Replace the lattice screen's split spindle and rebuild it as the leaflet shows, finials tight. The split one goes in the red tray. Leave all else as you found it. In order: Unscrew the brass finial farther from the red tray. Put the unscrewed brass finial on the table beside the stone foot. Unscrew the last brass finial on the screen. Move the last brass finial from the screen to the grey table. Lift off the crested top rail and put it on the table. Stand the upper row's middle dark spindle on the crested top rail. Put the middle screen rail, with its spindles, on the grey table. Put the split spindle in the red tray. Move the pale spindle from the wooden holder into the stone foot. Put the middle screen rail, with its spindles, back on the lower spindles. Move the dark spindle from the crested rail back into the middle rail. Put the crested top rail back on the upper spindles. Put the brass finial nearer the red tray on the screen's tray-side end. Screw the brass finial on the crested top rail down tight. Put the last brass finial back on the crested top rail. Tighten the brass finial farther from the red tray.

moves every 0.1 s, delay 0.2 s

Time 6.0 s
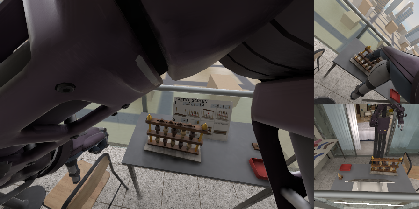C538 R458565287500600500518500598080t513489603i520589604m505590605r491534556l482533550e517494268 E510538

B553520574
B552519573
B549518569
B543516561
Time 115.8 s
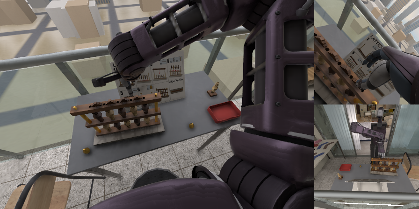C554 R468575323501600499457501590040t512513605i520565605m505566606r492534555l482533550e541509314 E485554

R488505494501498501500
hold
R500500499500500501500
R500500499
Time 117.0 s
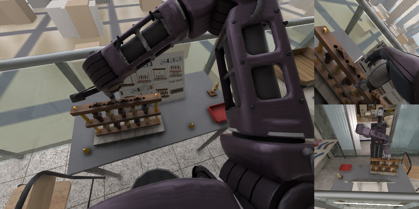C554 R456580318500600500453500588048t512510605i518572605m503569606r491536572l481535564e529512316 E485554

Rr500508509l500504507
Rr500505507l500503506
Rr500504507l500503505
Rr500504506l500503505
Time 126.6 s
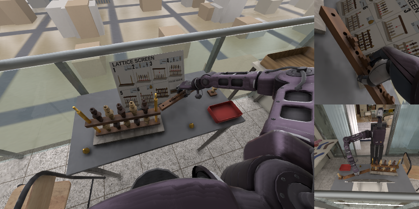C554 R536631364503600509417497556031t514523605i517565607m503569606r489555605l477562592e588554303 E485554

R506522496
R501515498
R499507499
hold
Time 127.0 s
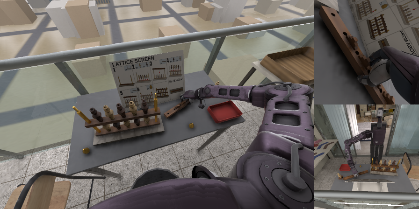C554 R543648361503600509417497556031t514523605i517565607m503569606r489555605l477562592e588564301 E485554

hold
Rt499493500i500505500r500503500
Rt499481499i500511500r500511500
Rt499481499i500515499r500516500
R499500499i500509499r500512499
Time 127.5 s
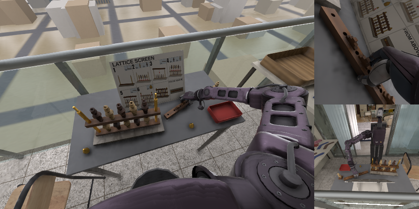C554 R543650362503600509417497556032t514522605i517565607m503569606r489556605l477562592e588566301 E485554

Rt499495499i500499499r500501498
Rt499502501i500495500r500495498
Rt499505501i500495500
Rr501497499
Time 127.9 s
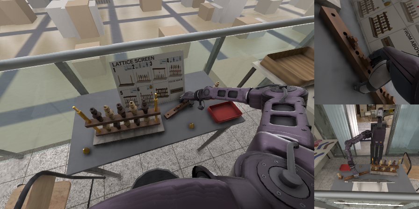C554 R543650362503600509417497555056t513504604i517577606m503569606r489569604l477562592e588566301 E485554

hold
Rt500502500
hold
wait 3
R499498500
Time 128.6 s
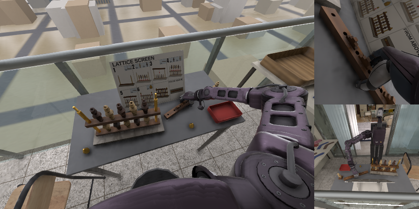C554 R543651362503600509417497556048t512510605i517572606m503569606r490563603l477562592e588566301 E485554

hold
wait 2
R499488499495503502500
R498476499491505503500e502483502
R492463498493504502500e504473502
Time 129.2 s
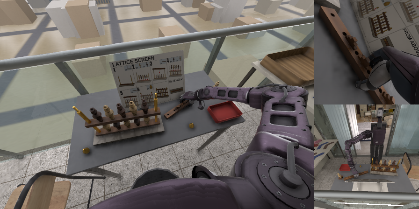C554 R543650362503600509417497556048t512510605i517572606m503569606r490563603l477562592e588566301 E485554

R484455496
R472454492
R460456489
R453457487e496481506
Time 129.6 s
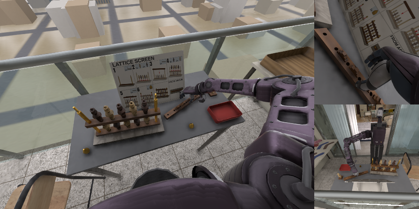C554 R540637361500600500420500560048t512510605i517572606m503569606r490563603l477562592e589556301 E485554

R452457487499501500500e493485507
R453457486499502500500e490484509
R453458484500502500500e485480512
R453460482500503500500
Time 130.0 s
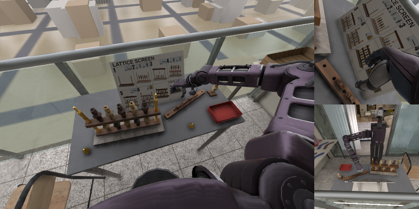C554 R525621357500600501420500560048t512510605i517572606m503569606r490563603l477562592e588548304 E485554

R452460481500503501500
R452460480499504501500
R452462479499504500500
R452464477500504500500e466475515
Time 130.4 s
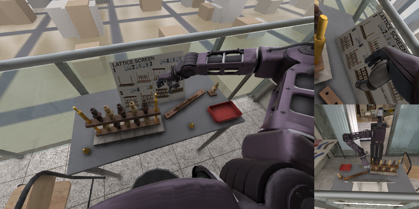C554 R506603350501600501422500563048t512510605i517572606m503569606r490563603l477562592e581539309 E485554

R451467474500505500500e462474514
R451474470500505500500e457477513
R450483466500505500500e452481512
R452497462500505500500e449488511
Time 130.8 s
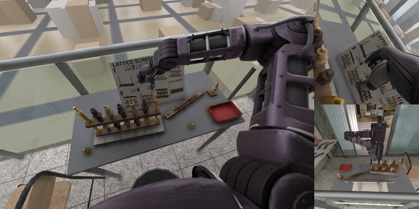C554 R483586340500600500427500568048t512510605i517572606m503569606r490563603l477562592e566530316 E485554

R456508461500504501500e448494509
R465512466500503501500e455495505
R476511474500502500500e466497502
R488506486
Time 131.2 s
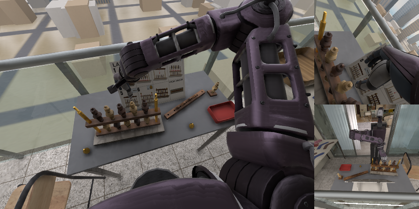C554 R464584325500600500432500573048t512510605i517572606m503569606r490563603l477562592e545524320 E485554

R496502495
hold
hold
hold
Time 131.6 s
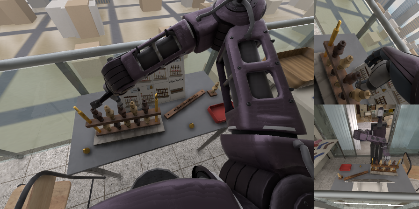C554 R458586319500600500433500574048t512510605i517572606m503569606r490563603l477562592e536523321 E485554

hold
R499500498
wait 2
R499500499
hold
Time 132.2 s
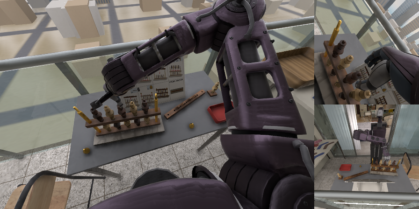C554 R457587318500600500433500574048t512510605i517572606m503569606r490563603l477562592e536523321 E485554

hold
R499510499
R499522499500501500500
R499530500
R499533500
R499530499e495520505
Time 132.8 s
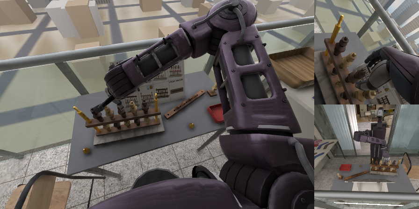C554 R457593319500600500434500575048t512510605i517572606m503569606r490563603l477562592e535526322 E485554

R499523498e495514503
R499512498
hold
R500500499
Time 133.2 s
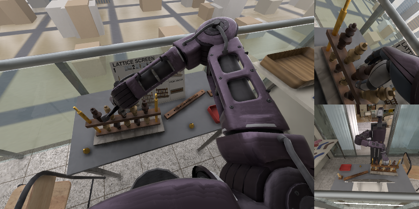C554 R457604318500600500434500575048t512510605i517572606m503569606r490563603l477562592e532534324 E485554

hold
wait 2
Rt500512500i501488500m500489500
Rt500513500i501486500
hold
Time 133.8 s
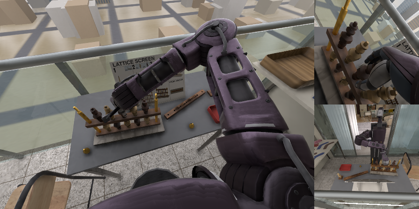C554 R457604319500600500434500575047t512510605i517572606m503569606r490563603l477562592e532535324 E485554

hold
Rt500508499i499495499m500495499
Rt501511498i499494498m500494498
Rt501515496i499492497m500492496
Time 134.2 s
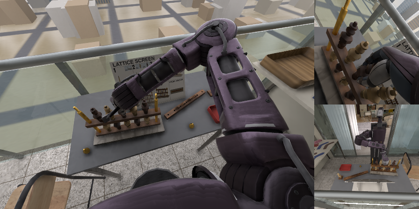C554 R457604319500600500434500575028t512519605i518560606m503560606r490563603l477562592e532535324 E485554

Rt501518495i499491497m501491496
Rt502520493i500490497m501491496
Rt502523492i500489498
hold
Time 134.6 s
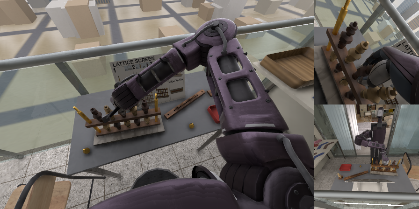C554 R457604319500600500434500575026t513520605i517559605m503558605r490563603l477562592e532535324 E485554

hold
R499490500
R499479502
R498465510500501500500
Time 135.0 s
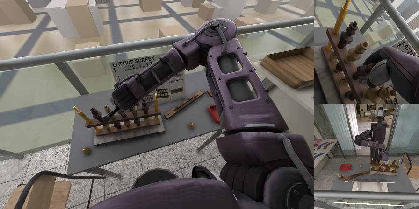C554 R457604319500600500434500575025t513521604i518560606m504559605r490563603l477562592e532535324 E485554

R499455519500502500500
R513455525500505500500e524470490
R530461528500507500500
R546473528500509500500
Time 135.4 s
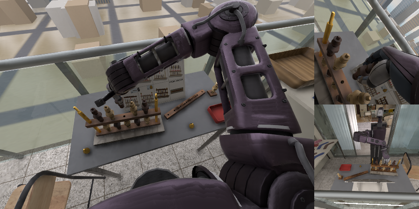C554 R457591323500600500435500576025t513521604i518560606m504559605r490563603l477562592e536527322 E485554

R554485525500510500500
R558496522500511500500e554505486
R558504520500510500500e552508483
R556516516500509499500e548515483
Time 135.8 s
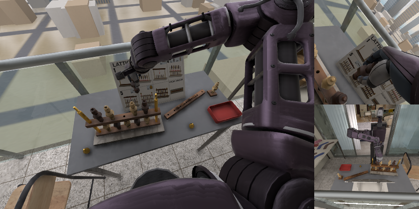C554 R477579336499600500446500584025t513521604i518560606m504559605r490563603l477562592e554521317 E485554

R551528512500508499500e540523485
R542541506500506499500e533529488
R532551501500504499500e524530492
R522559496500503499500
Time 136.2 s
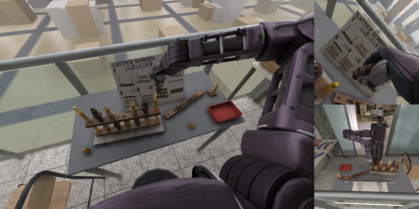C554 R500588343499600500457500590025t513521604i518560606m504559605r490563603l477562592e574528311 E485554

R514562493
R511561492
R510558492
R508548493e501525500
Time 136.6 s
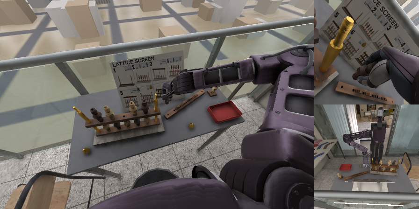C554 R509609342500600499460501592025t513521604i518560606m504559605r490563603l477562592e581542309 E485554

R505535495e498517501
R502518497
hold
hold
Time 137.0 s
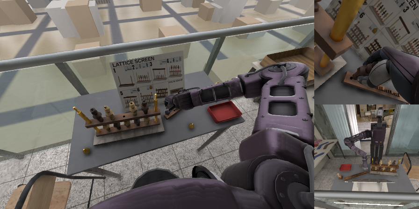C554 R513631339500600499460501592025t513521604i518560606m504559605r490563603l477562592e581553309 E485554

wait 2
R499500500
R499499500
R499499500
hold
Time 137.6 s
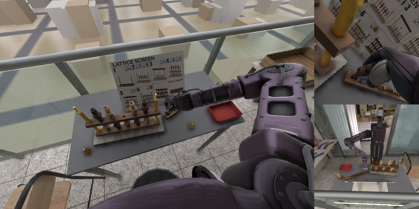C554 R513632339500600500460500592025t513521604i518560606m504559605r490563603l477562592e581554309 E485554

hold
R499501499500500502500
R500503498500500503500
R500503498
R500502499500500501500
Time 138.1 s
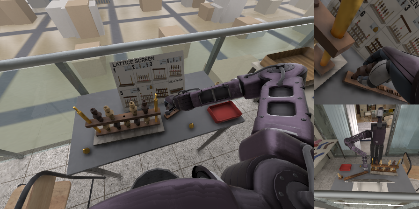C554 R513632339499600500460500592025t513521604i518560606m504559605r490563603l477562592e581554309 E485554

R499501500
R499502500
R499503499
R499504499
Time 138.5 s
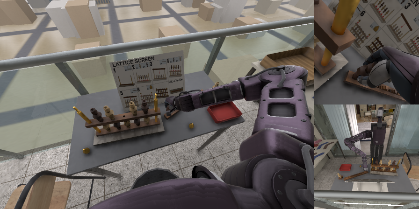C554 R513633339497600499460499592025t513521604i518560606m504559605r490563603l477562592e582555309 E485554

hold
hold
hold
R500503499
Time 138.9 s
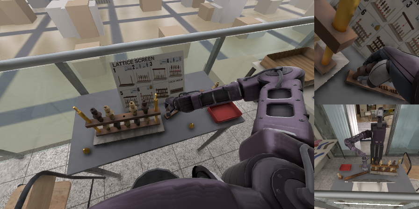C554 R513634339497600499460500592025t513521604i518560606m504559605r490563603l477562592e581556309 E485554

R500506499
R500504499500500501500
hold
hold
